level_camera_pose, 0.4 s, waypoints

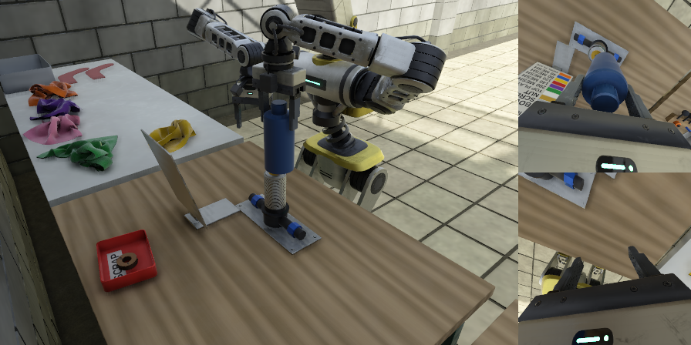R -30 451 1048, 0 100 0, -96 0 27, 82. L 35 330 790, 0 100 0, 76 -1 -66, 71. Base. Camera 644, -2 51 86, 100 3 0
R492613512500600500404500527082 L509583447500600500576499434071 B500500500

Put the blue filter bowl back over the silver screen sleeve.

L506584455500600500580500440061
